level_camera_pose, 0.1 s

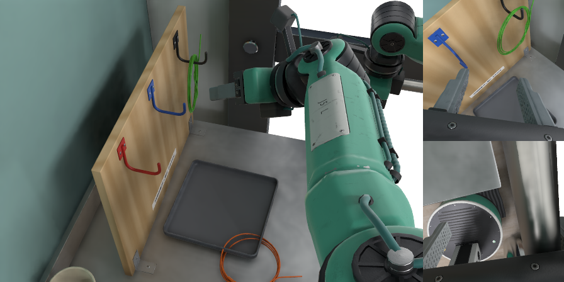R 297 748 708, 0 100 -1, 33 1 95, 110. L 25 572 591, -58 63 51, 81 40 43, 60. Camera 1728, -1 76 65, 100 2 0
R574687427500600499533501595110 L506643398442563551581540543060

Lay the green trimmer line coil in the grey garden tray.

L505644405442555560581547535060
